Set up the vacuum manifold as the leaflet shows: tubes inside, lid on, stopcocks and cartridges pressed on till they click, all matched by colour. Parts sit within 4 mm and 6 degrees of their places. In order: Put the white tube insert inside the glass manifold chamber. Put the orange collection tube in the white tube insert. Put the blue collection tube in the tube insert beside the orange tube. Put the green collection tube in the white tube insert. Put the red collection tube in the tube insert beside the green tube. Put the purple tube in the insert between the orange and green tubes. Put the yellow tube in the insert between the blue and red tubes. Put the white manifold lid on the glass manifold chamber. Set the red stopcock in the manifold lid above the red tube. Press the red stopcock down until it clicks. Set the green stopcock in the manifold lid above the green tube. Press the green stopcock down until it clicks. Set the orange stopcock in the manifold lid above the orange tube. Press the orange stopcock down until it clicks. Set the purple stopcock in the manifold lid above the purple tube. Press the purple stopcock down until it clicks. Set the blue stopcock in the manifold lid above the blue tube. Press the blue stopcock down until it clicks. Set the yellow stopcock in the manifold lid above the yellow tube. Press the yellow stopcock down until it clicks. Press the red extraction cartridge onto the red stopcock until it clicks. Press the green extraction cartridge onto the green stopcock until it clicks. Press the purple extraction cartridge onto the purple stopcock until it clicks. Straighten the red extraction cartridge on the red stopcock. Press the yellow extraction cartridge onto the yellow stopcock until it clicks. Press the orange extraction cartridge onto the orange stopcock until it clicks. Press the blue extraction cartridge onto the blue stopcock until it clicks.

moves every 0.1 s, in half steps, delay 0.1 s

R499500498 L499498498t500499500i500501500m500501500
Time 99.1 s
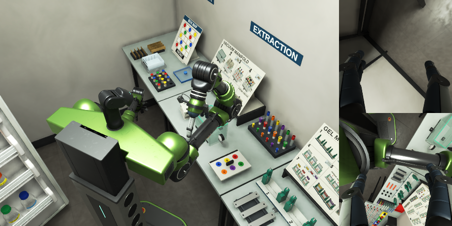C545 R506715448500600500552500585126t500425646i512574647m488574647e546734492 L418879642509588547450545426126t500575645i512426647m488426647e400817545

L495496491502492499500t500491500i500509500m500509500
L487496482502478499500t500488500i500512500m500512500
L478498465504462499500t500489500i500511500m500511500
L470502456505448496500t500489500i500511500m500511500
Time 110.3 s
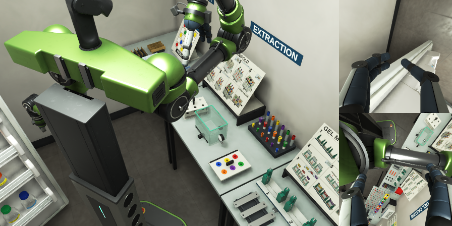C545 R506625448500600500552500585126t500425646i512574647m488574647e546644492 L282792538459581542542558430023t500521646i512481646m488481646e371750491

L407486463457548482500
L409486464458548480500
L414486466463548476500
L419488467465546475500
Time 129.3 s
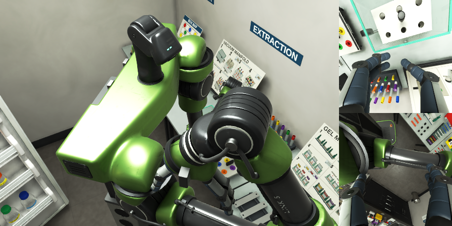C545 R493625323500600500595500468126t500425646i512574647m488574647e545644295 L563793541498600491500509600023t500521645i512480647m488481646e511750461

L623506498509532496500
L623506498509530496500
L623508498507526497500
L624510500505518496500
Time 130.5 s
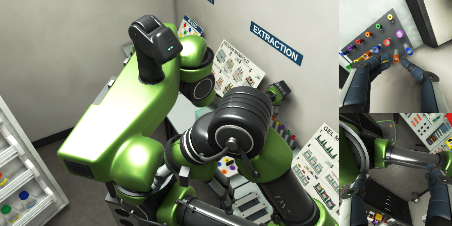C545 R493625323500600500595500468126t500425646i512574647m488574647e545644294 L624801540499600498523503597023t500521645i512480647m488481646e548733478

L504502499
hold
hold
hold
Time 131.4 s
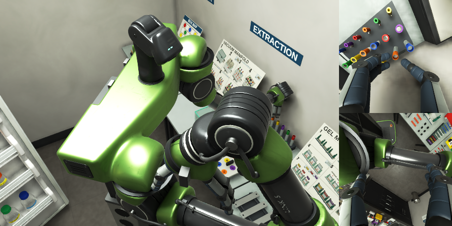C545 R493625323500600500595500468126t500425646i512574647m488574647e545644294 L625803541499600498523502597023t500521645i512481647m488481646e549733479

L497534499
L497522499
hold
hold
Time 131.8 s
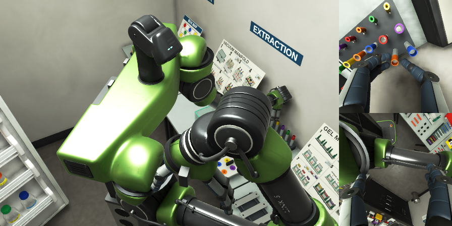C545 R493625323500600500595500468126t500425646i512574647m488574647e545644294 L625809541499600499523502597023t500521645i512481647m488481646e550732479

hold
hold
hold
Lt500495500i500505500m500505500
hold
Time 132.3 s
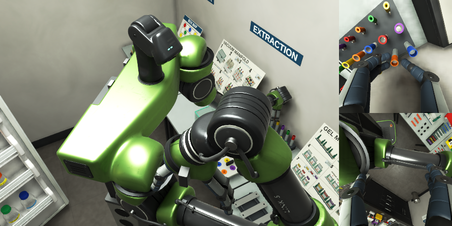C545 R493625323500600500595500468126t500425646i512574647m488574647e545644294 L625809541500600499523501597022t500520645i512481647m488481646e550732479

Lt500495500i500505500m500505500
Lt500495500i500506500m500505500
Lt500495500m500505500
Lt500494498i500505498m500505499
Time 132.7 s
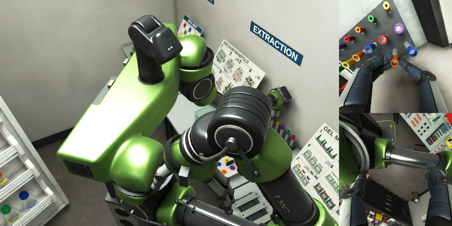C545 R493625323500600500595500468126t500425646i512574647m488574647e545644294 L625809541499600499523501597010t500514646i512488647m488487647e550732479

Lt500485493i500512495m500511495
Lt500479489i500517492m500516493
L497484499t500482490i500515493m500515493
L497458499t500481490i500516492m500516493
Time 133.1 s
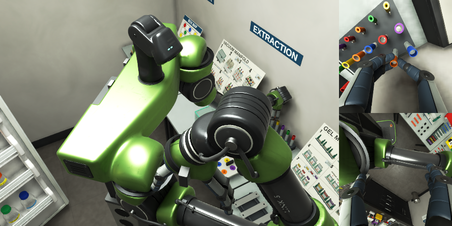C545 R493625323500600500595500468126t500425646i512574647m488574647e545644294 L625809541499600499523502597003t500510644i512490646m488489646e550732479

L489428498500496500500t500481490i500517492m500516492
L477406496500488500500m500517492
L455396494500480500500
L433396491500474500500
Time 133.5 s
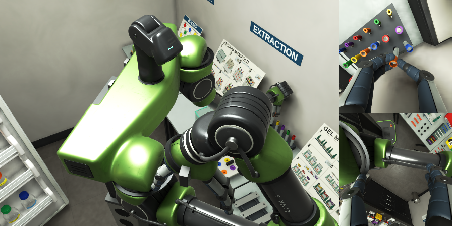C545 R493625323500600500595500468126t500425646i512574647m488574647e545644294 L623796540500600499519501598003t500510644i512490646m488490646e546735477

L412404488498470501500
L401414486498470501500
L392424485498470501500
L385434484498470501500
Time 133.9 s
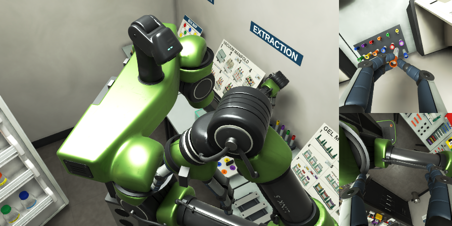C545 R493625323500600500595500468126t500425646i512574647m488574647e545644295 L608779538501600499501501600003t500510644i512490646m488490646e536741473

L378444484496470501500
L375454485497470503500
L372464484499470503500
L370474485499470503500
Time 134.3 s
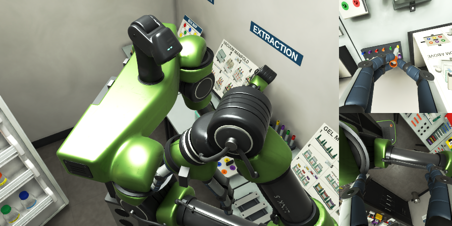C545 R493625323500600500595500468126t500425646i512574647m488574647e545644295 L587769536501600497483503598003t500510644i512490646m488490646e525746469

L368484484498470501500
L366496485498470501500
L368510484498470501500
L372526484498470501500
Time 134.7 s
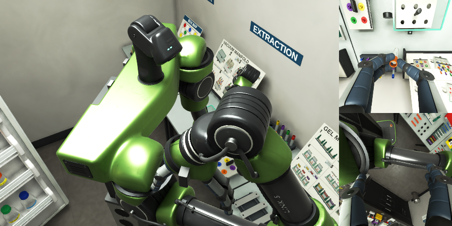C545 R493625323500600500595500468126t500425646i512574647m488574647e545644295 L563767533502600497465503594003t500510644i512490646m488490646e513750461

L394544487498474501500
L431562492499482503500
L464570496501490502500
L487568499
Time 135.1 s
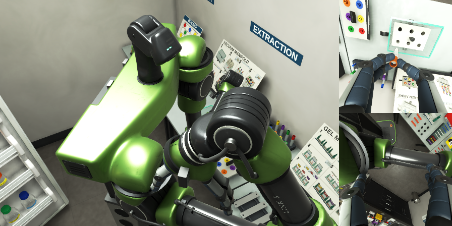C545 R493625323500600500595500468126t500425646i512574647m488574647e545644295 L547775531502600497452504587003t500510644i512490646m488490646e505751453

L496554500
hold
L498510501
hold
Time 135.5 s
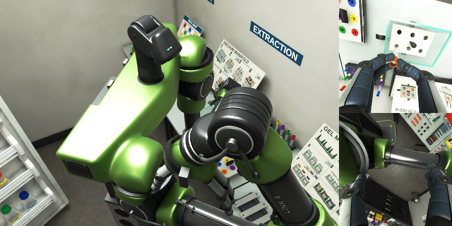C545 R493625323500600500595500468126t500425646i512574647m488574647e545644295 L546784531502600497451504587003t500510644i512490646m488490646e503751451

hold
hold
hold
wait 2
L494518502495500498500
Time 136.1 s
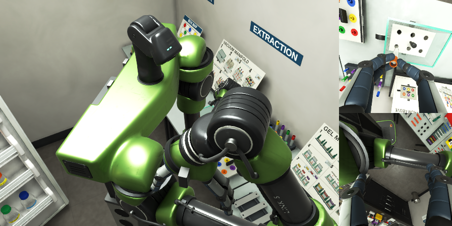C545 R493625323500600500595500468126t500425646i512574647m488574647e545644295 L546784531502600497451504587003t500510644i512490646m488490646e503751451

L491536504492500495500
L491544504491500493500t500482491m500518491
L492540501
L496532500497502497500
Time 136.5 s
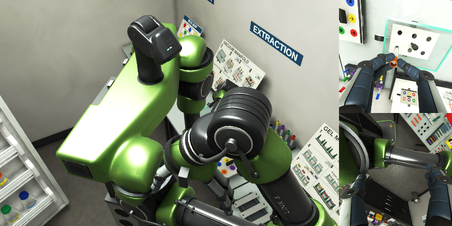C545 R493625323500600500595500468126t500425646i512574647m488574647e545644294 L545790531505600493451509587003t500510644i512490646m488490646e503751451

L497524499497506499500
L500514500500512500500
L498506501500520500500
L498502501502530499500
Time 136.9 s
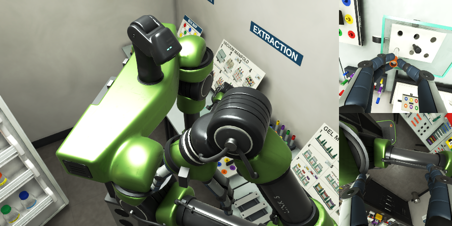C545 R493625323500600500595500468126t500425646i512574647m488574647e545644295 L545794531505599491455510589003t500510644i512490646m488490646e502751450

L498502501500536500500
L500502500500536500500
L501502502500532500500
L501504502502522499500
